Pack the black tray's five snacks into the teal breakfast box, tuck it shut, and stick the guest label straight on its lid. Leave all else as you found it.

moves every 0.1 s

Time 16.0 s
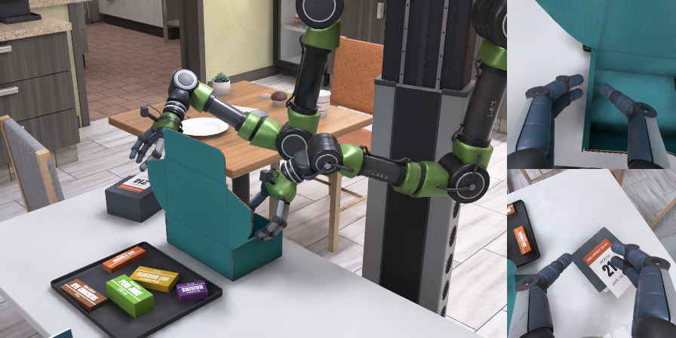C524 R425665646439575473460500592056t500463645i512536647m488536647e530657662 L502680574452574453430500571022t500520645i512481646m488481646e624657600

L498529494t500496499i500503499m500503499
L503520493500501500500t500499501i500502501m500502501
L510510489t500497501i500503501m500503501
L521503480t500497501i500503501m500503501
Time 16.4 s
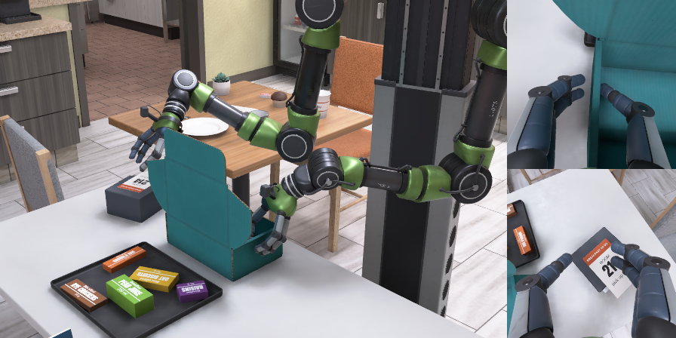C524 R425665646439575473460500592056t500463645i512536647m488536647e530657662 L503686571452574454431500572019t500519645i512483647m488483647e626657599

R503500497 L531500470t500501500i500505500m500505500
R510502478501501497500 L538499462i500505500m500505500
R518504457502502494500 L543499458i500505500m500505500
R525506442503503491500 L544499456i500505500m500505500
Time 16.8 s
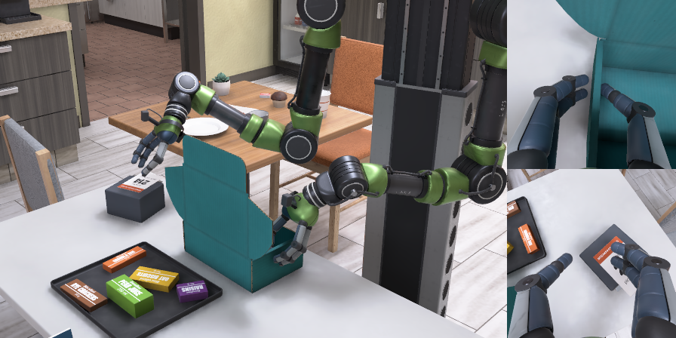C524 R428666637442578475461501592056t500463645i512536647m488536647e532657660 L515686559452574454431500573015t500520645i512488647m488488647e634657600

R528507436503503490500 L545500455i500505500m500505500
R528507436503503490500 L545500455i500505500m500505500
R527507436503502490500 L545500456i500505500m500505500
R527507436503502491500 L545499456t500495499i500503499m500503499
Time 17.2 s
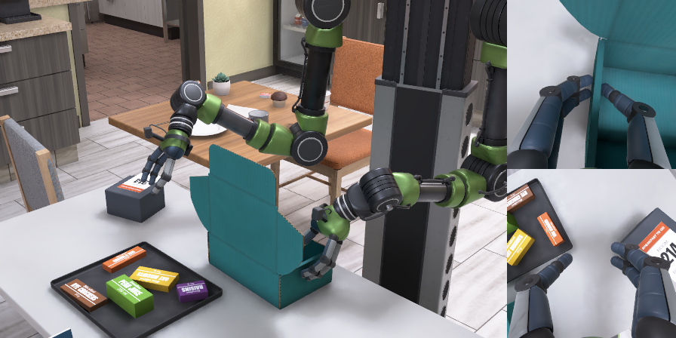C524 R438669615451585481465501594056t500463645i512536647m488536647e536657658 L530686543451574454431500573009t500520645i512494647m488494647e641658603

R527507435503502491500 L544499456t500489496i500507496m500507496
R527507435503503491500 L544500455500499500500t500483493i500511494m500511494
R527507435503503490500 L544500456t500485494
R527508436502503490500 L542500458m500511495
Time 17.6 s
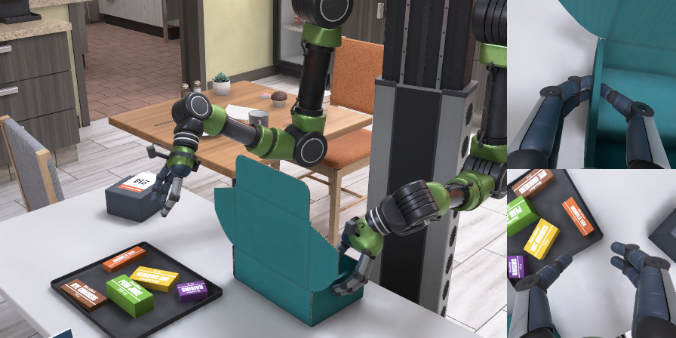C524 R447672593460591487468500595056t500463645i512536647m488536647e534657654 L545686528451574454431500572004t500516644i512495645m488495646e641657605

R527507436502502490500 L539499462
R527507436502502490500 L532499469t500487495
R526507435502502490500 L524499477t500490496i500508496m500508496
R526508436503503490500 L514498487t500497499i500503499m500503499
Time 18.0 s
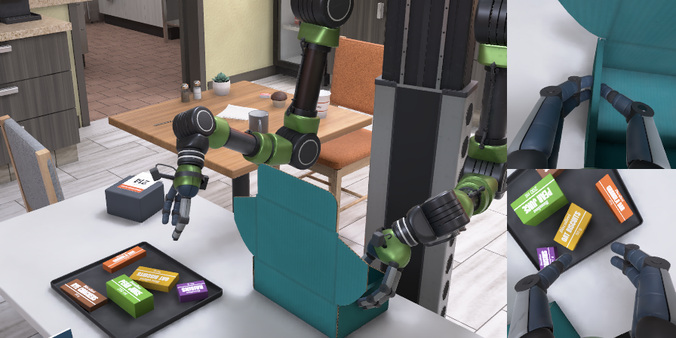C524 R456675571471595491471501596056t500463645i512536647m488536647e528655646 L556686518451574454431500572005t500517644i512495646m488494646e640658604

R526508436503503490500 L507495495t500501500i500499500m500499500
R527507436503503490500 L504485501t500502500i500498500m500498500
R526506439502502491500 L505474504t500503500i500497500m500497500
R519504457501502494500 L506467504t500504500i500496500m500496500
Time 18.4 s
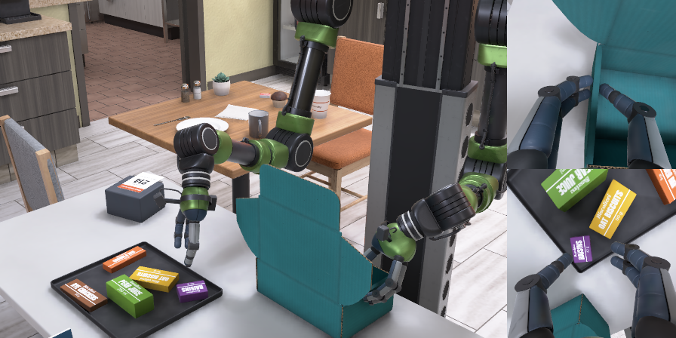C524 R465678549482598496475499597056t500463645i512536647m488536647e523652634 L557681517452574454431500572011t500520644i512493646m488492646e639658604

L508465502t500504500i500491500m500492500
L512468492499499501500t500512501i500482501m500482501
L516471480t500513501i500481501m500481501
L521475466498498502500t500508500
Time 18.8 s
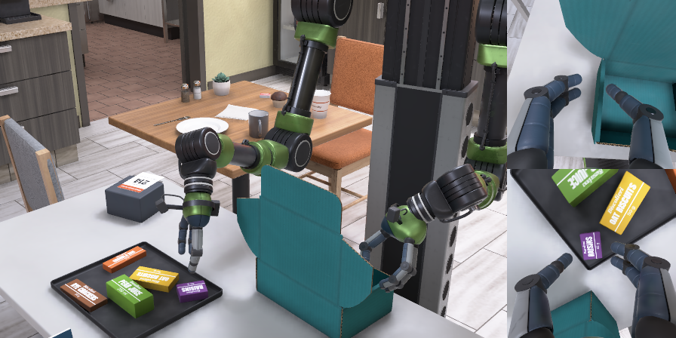C524 R467678546483598496476500597056t500463645i512536647m488536647e522651631 L562670514451573453430500572040t500532645i512475647m488475647e638658602

L524477456498497502500t500501500i500492500
L526480451498496502500
L526480451498496502500
L527480451498497502500
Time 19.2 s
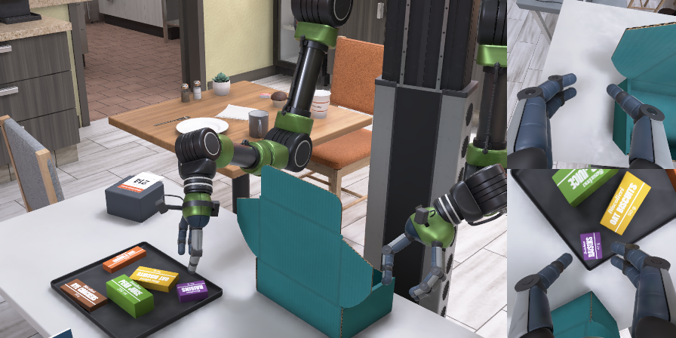C524 R467678546483598496476500597056t500463645i512536647m488536647e522651631 L570663497451571449427499569044t500531645i512470647m488470647e635657591

L526480454497497502500
L519486468
L510492484
hold
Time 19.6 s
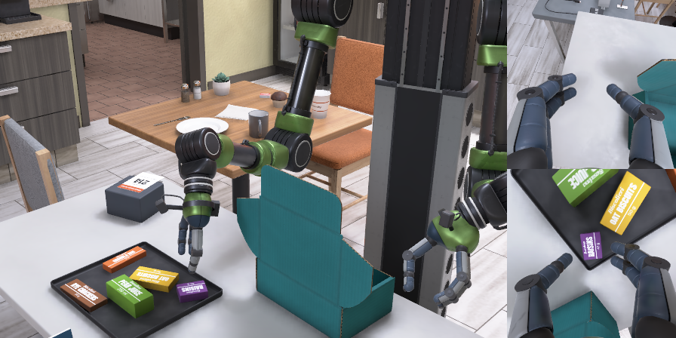C524 R467678546483598496476500597056t500463645i512536647m488536647e522651631 L576659487451569447426500567044t500531645i512470647m488470647e634655582

hold
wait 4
R501499500
hold
hold
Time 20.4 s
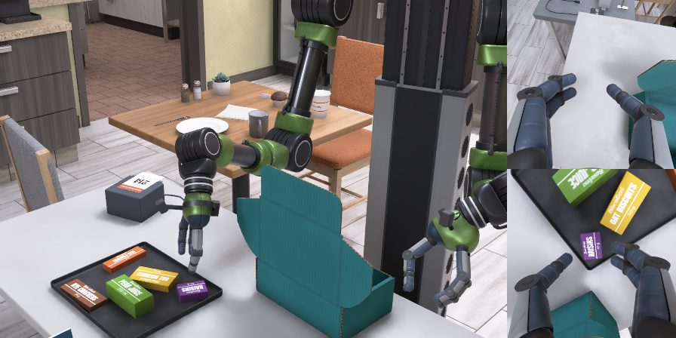C524 R467678546483598496476500597056t500463645i512536647m488536647e522651631 L576659487452569447426500567044t500531645i512470647m488470647e634655582

hold
R499515501500498500500i500500499m500500499
R498531501500497500500
R497542501500497500500
R497541501500498500500
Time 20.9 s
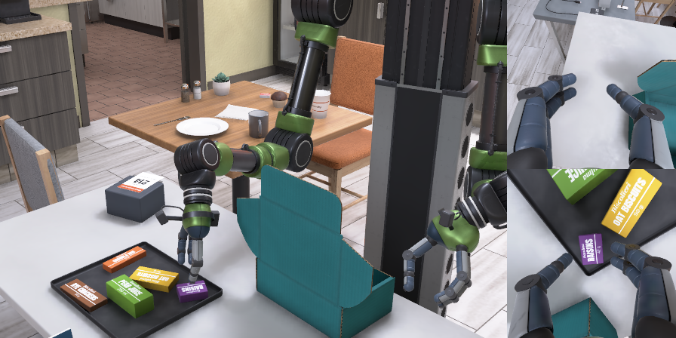C524 R466686546483598496473500596056t500463645i512536646m488536646e523651632 L576659487452569447426500567044t500531645i512470647m488470647e634655582

R498536501
R499529501t500504500i500496500m500496500
R500519500t500511500i500488500m500488500
R500510500t500503499i500498500m500498500
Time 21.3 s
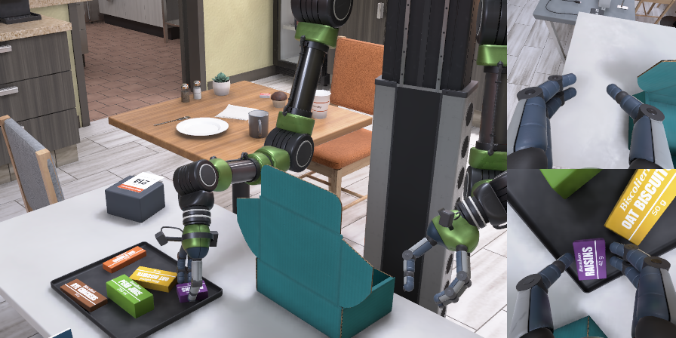C524 R465697546483599496472500596052t500465646i512534646m488534646e523652633 L576659487452569447426500567044t500531645i512470647m488470647e634655582

Rt500502500i500499500m500499500
Rt500502500i500499500m500499500
Rt500507499i500494499m500495500
Rt500511498i500491499m500492499
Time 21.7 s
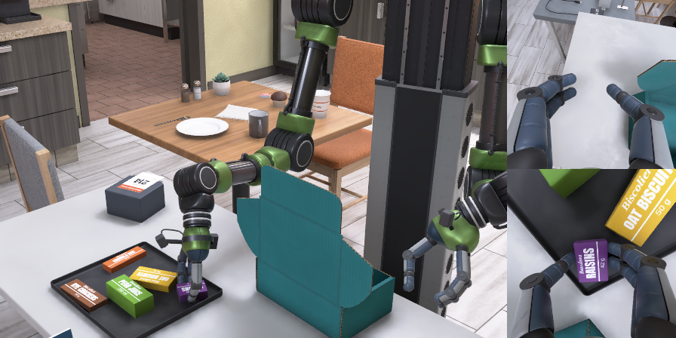C524 R465698546483598496472500596042t500471645i512530646m488530646e523652633 L576659487452569447426500567044t500531645i512470647m488470647e634655582

Rt500511497i500491498m500491498
Rm500491498
R501492501i500491498
R501479502499499500500m500491499
R502461507
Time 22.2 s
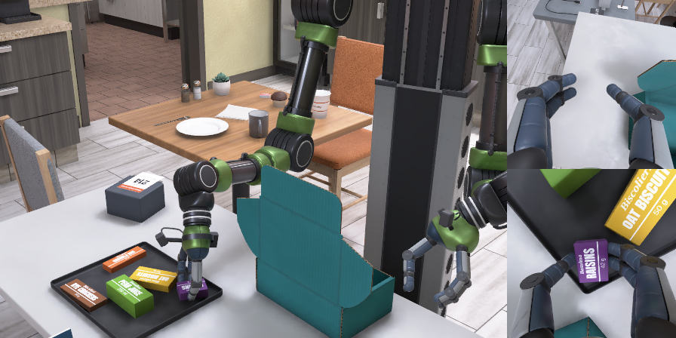C524 R465696546483598495472500596040t500472645i512529646m488529646e523652633 L576659487452569447426500567044t500531645i512470647m488470647e634655582

R505447513500497500500
R509444523500496500500
R513450533500495500500
R517463545500494500500
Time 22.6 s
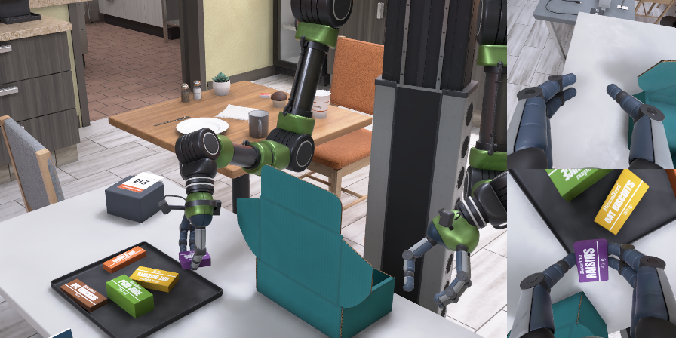C524 R468679552483598494468500595040t500472645i512529646m488529646e524652635 L576659487452569447426500567044t500531645i512470647m488470647e634655582

R521477556501493499500
R525487563501492499500
R526492565501492499500
R528494561500492500500
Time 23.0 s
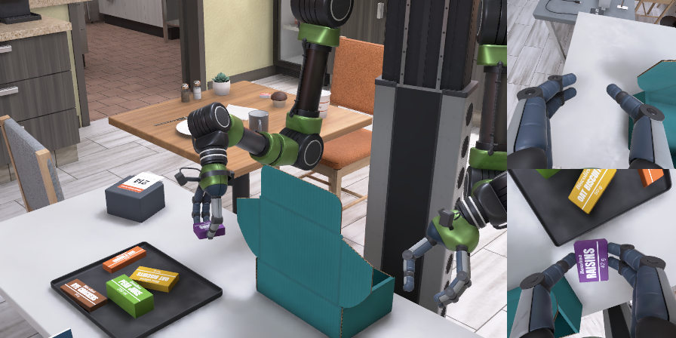C524 R475672572484598492460501592040t500472645i512529646m488529646e532656647 L576659487452569447426500567044t500531645i512470647m488470647e634655582

R529495553501492500500
R532496541501492500500
R535497528501492499500
R538499514501493499500
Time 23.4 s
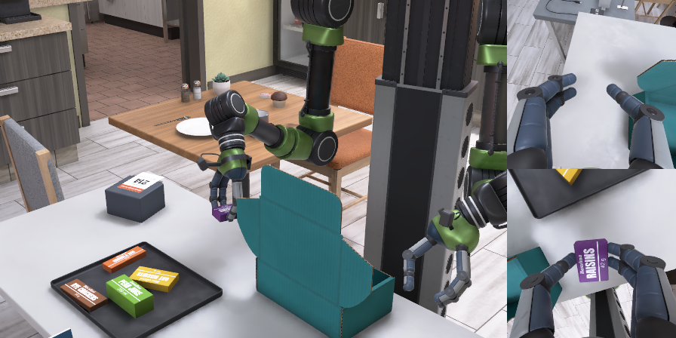C524 R485671587484598491452500588040t500472645i512529646m488529646e542658657 L576659487452569447426500567044t500531645i512470647m488470647e634655582

R540500500501493499500
R543500486500494500500
R545501473500494500500
R548502462500495500500
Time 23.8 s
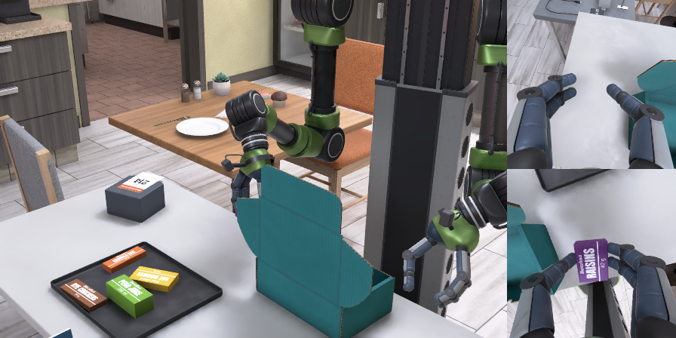C524 R500671584485598491445500584040t500472645i512529646m488529646e547657662 L576659487452569447426500567044t500531645i512470647m488470647e634655582

R549503455500494499500
R550503451499495499500
R550503450499495499500
R551502450499495499500
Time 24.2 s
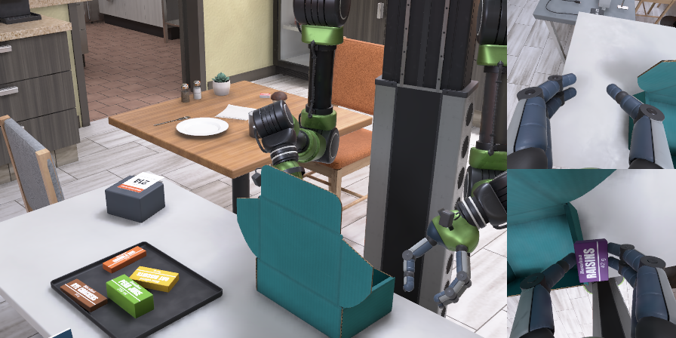C524 R516672568486598490440499580040t500472645i512529646m488529646e543658658 L576659487452569447426500567044t500531645i512470647m488470647e634655582

R551502450499494499500
R551503450499494499500
R550503450499494500500
R541502459
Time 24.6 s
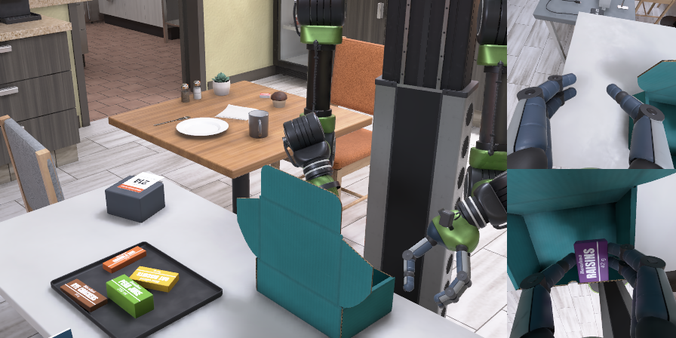C524 R534673551487599489435499576040t500472645i512529646m488529646e542657646 L576659487452569447426500567044t500531645i512470647m488470647e634655582

R525500475
R510500490499499499500
R502499499
Rt500509498m500490497
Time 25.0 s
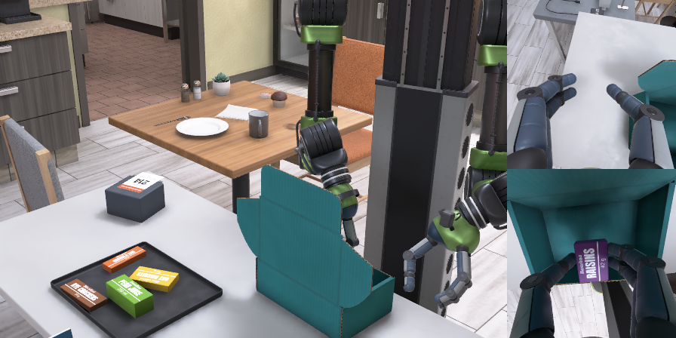C524 R540674544487598489433500574040t500472645i512529646m488529646e542656641 L576659487452569447426500567044t500531645i512470647m488470647e634655582

hold
hold
hold
R499519500
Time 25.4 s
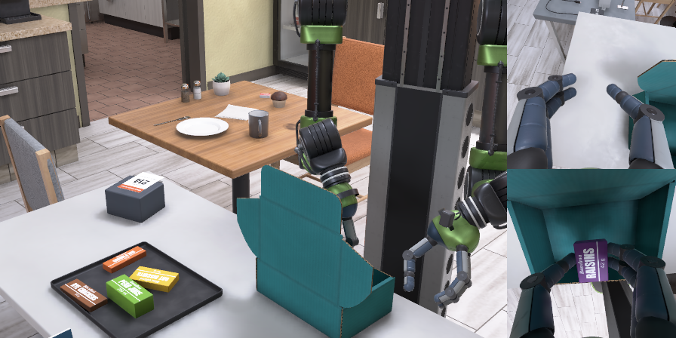C524 R540674544487598488433500574040t500471645i512529646m488528646e542656642 L576659487452569447426500567044t500531645i512470647m488470647e634655582

R498538499
R498553500
R498554500
R499547500
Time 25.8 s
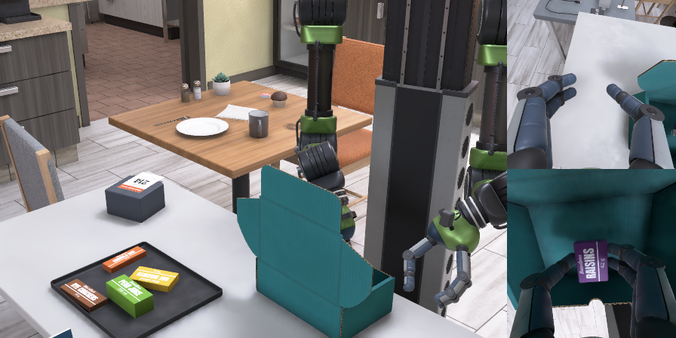C524 R540688543487599489433500574040t500471645i512529646m488528646e543657646 L576659487452569447426500567044t500531645i512470647m488470647e634655582

R499536500t500507499i500494499m500493499
R500521501t500503500i500498500m500498500
Rt500499500i500501500m500501500
R500501501t500498500i500502500m500502500
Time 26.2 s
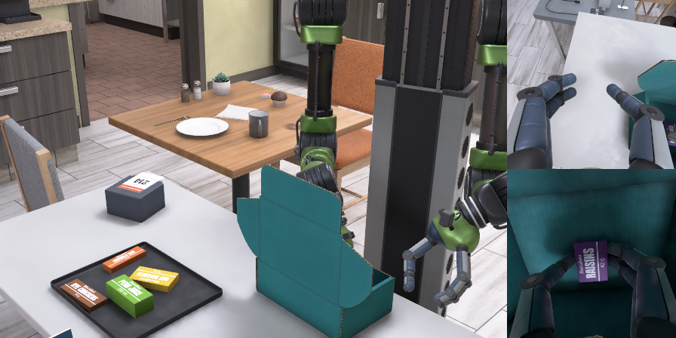C524 R540698543487599488433500574042t500470645i512529647m488529646e543657648 L576659487452569447426500567044t500531645i512470647m488470647e634655582

Rt500497500i500503500m500503500
Rt500496500i500504500m500504500
Rt500495500i500504500m500505500
hold
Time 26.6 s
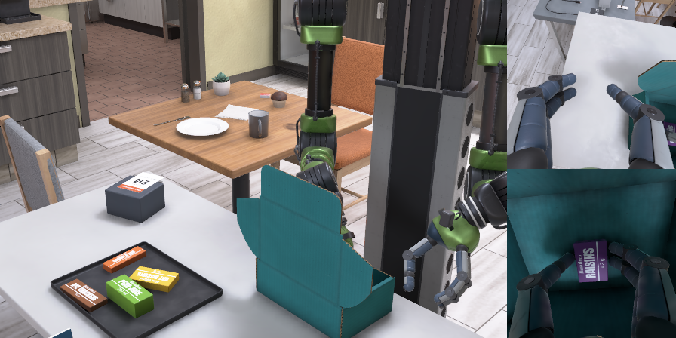C524 R540698543487598488433500574051t500465645i512534646m488534646e543657648 L576659487452569447426500567044t500531645i512470647m488470647e634655582

Ri500502500
R500490501
R500473502
R501454502
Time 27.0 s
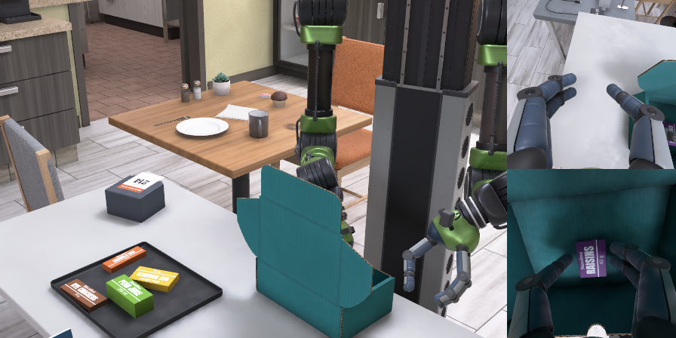C524 R540693543487598488433500574054t500464645i512535646m488535646e543657648 L576659487452569447426500567044t500531645i512470647m488470647e634655582

R503441504
R500440508t500492500i500509500m500509500
R492447515500500501500t500483500i500517500m500517500
R479462525499500502500t500476500i500524500m500524500
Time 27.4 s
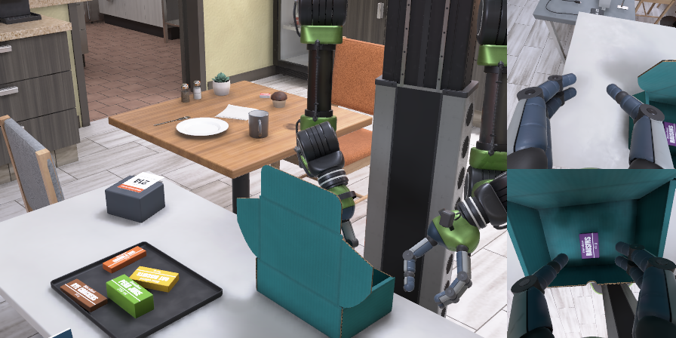C524 R539674546487598487433501574077t500452646i512546647m488546647e542656644 L576659487452569447426500567044t500531645i512470647m488470647e634655582

R465479535498500504500t500474500i500526500m500526500
R455492542497500504500i500519500m500519500
R450497546496500505500t500490499
R448499547496500505500
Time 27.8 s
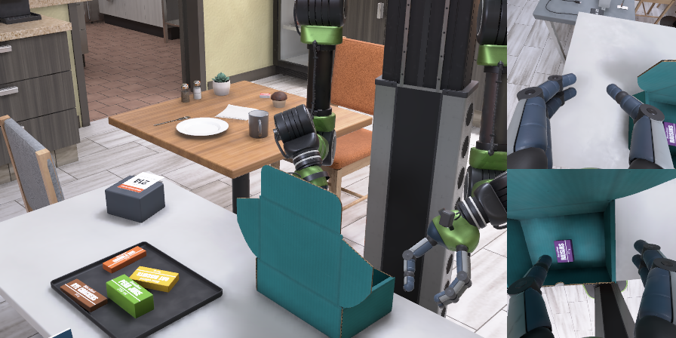C524 R523670560482597483433501574121t500431645i512569647m488569647e542657653 L576659487451569447426500567044t500531645i512470647m488470647e634655582

R449499547496500505500
R449500545497500505500t500499500
R449500543497500505500
R449500539497500505500
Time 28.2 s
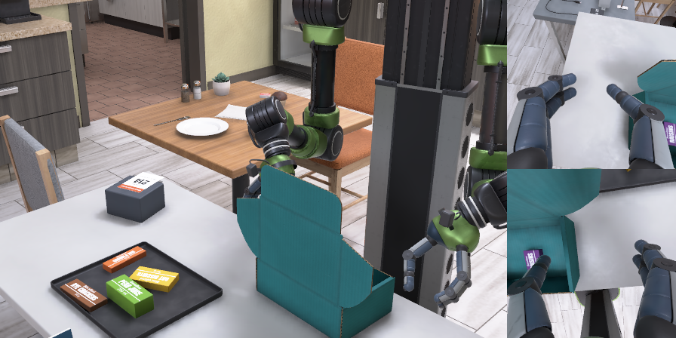C524 R505670575478595479433501574123t500429645i512569647m488570647e546657663 L576659487452569447426500567044t500531645i512470647m488470647e634655582

R449500534496500505500
R450500526496500505500
R450501518496500506500
R451501509496500506500
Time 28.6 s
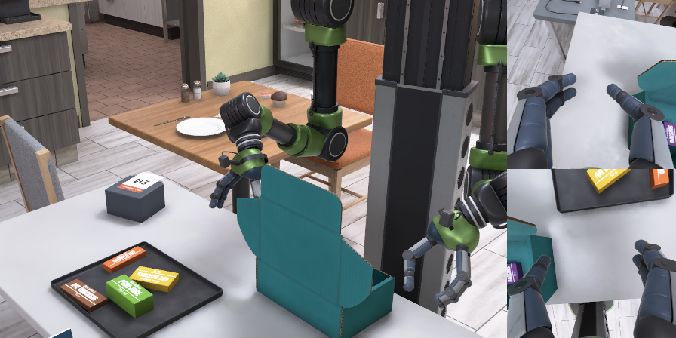C524 R488670583473592474432501574123t500429645i512569647m488570647e549657663 L576659487452569447426500567044t500531645i512470647m488470647e634655582

R452502501496500506500
R453502492495499506500
R453503484495499506500
R454503475495500506500
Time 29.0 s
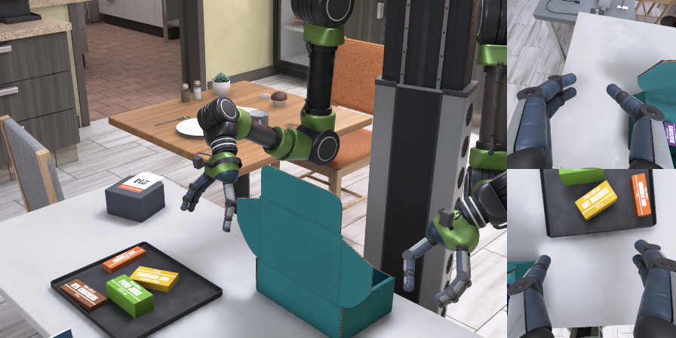C524 R472671579467589468432501573123t500429645i512569647m488570647e542658658 L576659487452569447426500567044t500531645i512470647m488470647e634655582

R455503467495500506500
R456503460495500507500
R457504454494499507500
R458504451494499507500
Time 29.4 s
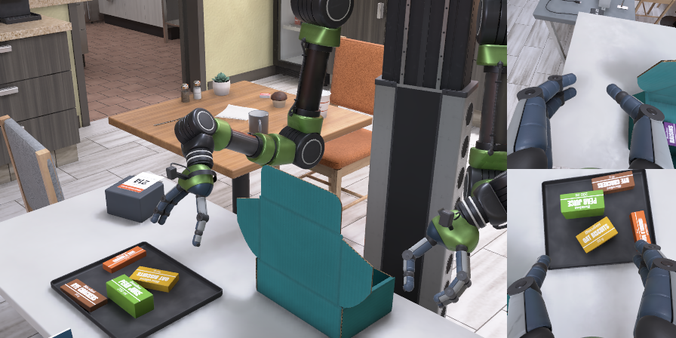C524 R456673565461584463431500573123t500429645i512569647m488570647e531656649 L576659487452569447426500567044t500531645i512470647m488470647e634655582

R458504449494500507500
R458504448494500507500
R458504448494500506500
R465503457495499505500
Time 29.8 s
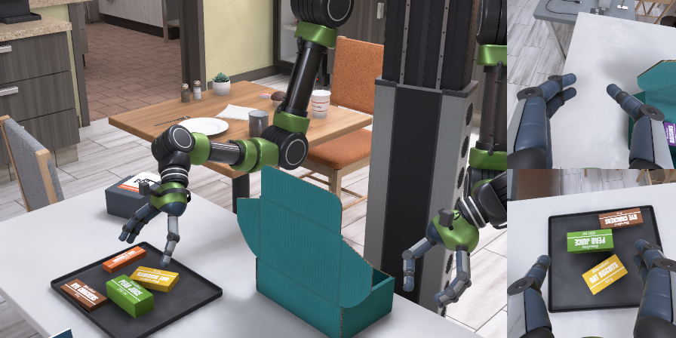C524 R441674547455579458431500572123t500429645i512569647m488570647e520652639 L576659487452569447426500567044t500531645i512470647m488470647e634655582

R479501474496500503500
R492500490498500502500
hold
hold
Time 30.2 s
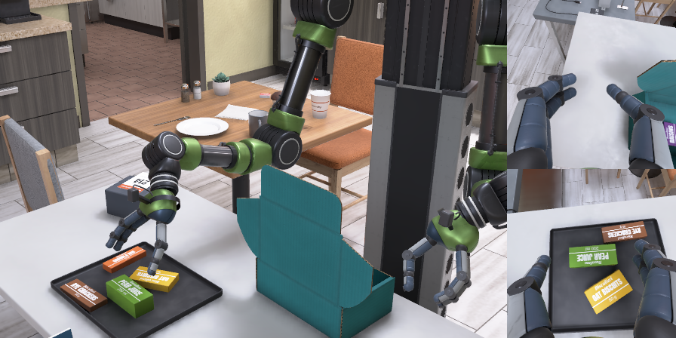C524 R438675542454577456431500572123t500429645i512569647m488570647e515650635 L576659487452569447426500567044t500531645i512470647m488470647e634655582

hold
R499512498
R496525495
R495534494
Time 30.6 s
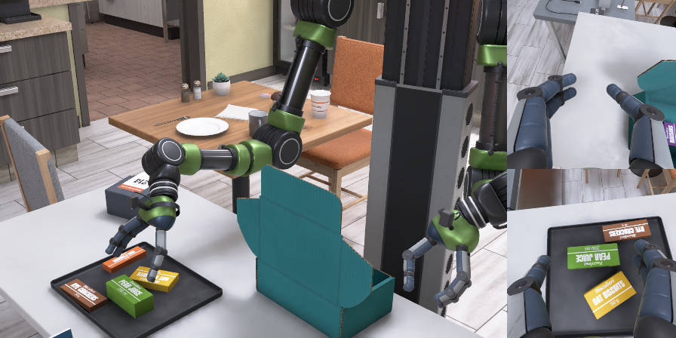C524 R437680541454577456431500572123t500429645i512569647m488570647e515650635 L576659487452569447426500567044t500531645i512470647m488470647e634655582

R495534495
R497530497
R498526499
R499523499
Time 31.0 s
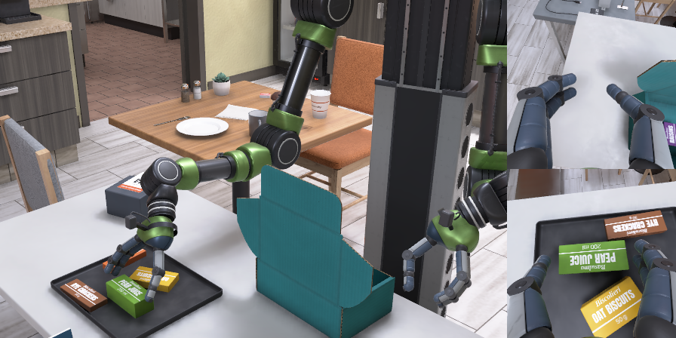C524 R435690540454577456431500572123t500429645i512569647m488570647e515649634 L576659487452569447426500567044t500531645i512470647m488470647e634655582

R499521500
R500514500
hold
hold
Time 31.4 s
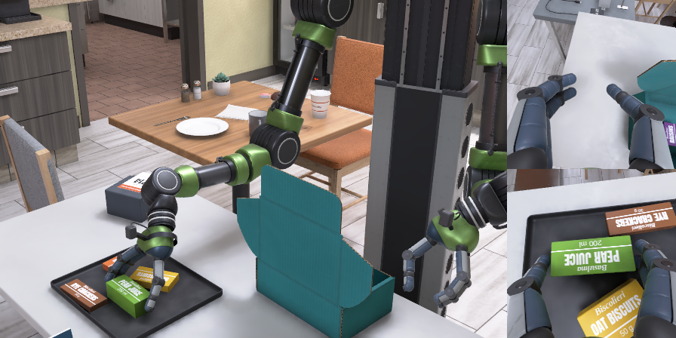C524 R435695540454577456431500572123t500429645i512569647m488570647e514649634 L576659487452569447426500567044t500531645i512470647m488470647e634655582

Rt500505500i500497500m500496500
Rt500513500i500489500m500488500
R500500500i500489500
Rt500502501i500499500m500499500
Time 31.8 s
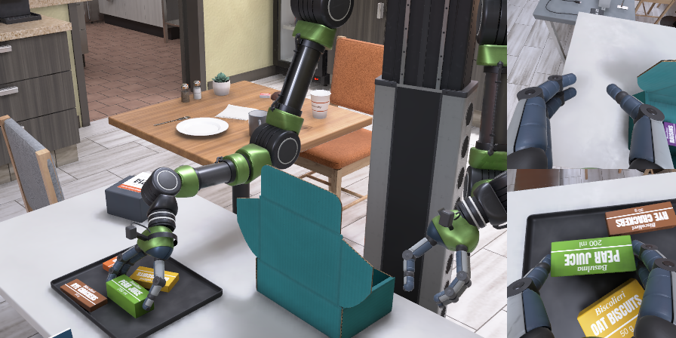C524 R435695540454577456431500572107t500438645i512562647m488562646e514649634 L576659487452569447426500567044t500531645i512470647m488470647e634655582

Rt500504502i500499501m500498501
Rt500509503i500495502m500494502
Rt500510502i500493502m500492502
R500500501t500511501i500491501m500490501
Rm500490502
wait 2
R501486502
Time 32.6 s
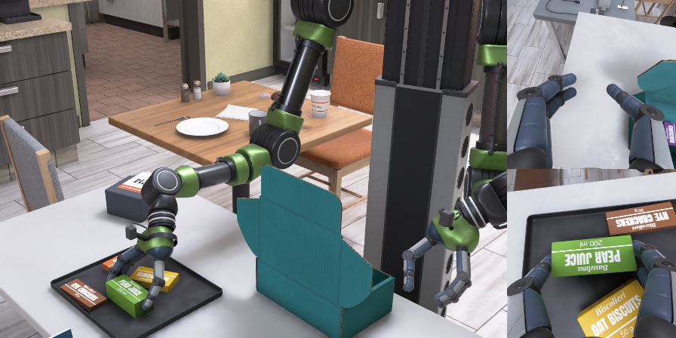C524 R435695540453577456431500572106t500439646i512562647m488562647e514649634 L576659487452569447426500567044t500531645i512470647m488470647e634655582

R503471504
R508453509
R515445517
R522447526
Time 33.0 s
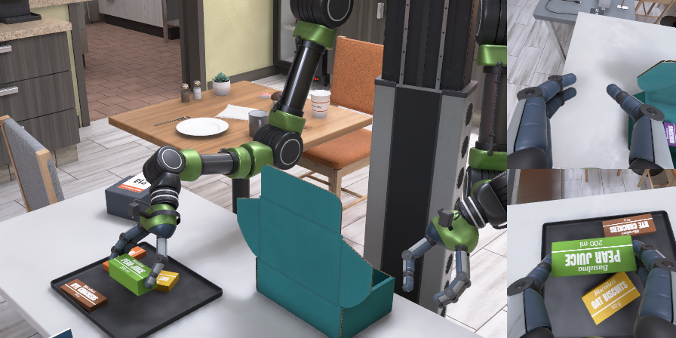C524 R438681543454577456431500572106t500439646i512562647m488562647e516650636 L576659487452569447426500567044t500531645i512470647m488470647e634655582

R528456533
R535472540
R540484546
R544493551
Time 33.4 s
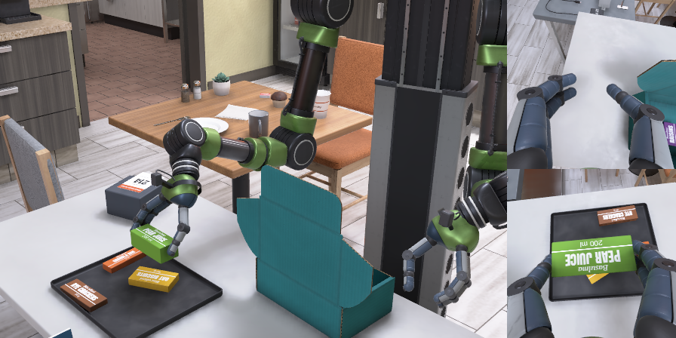C524 R450671557453577456431500572106t500439646i512562647m488562647e526655644 L576659487452569447426500567044t500531645i512470647m488470647e634655582

R545496553
R546498553500501500500
R546498551
R546498546
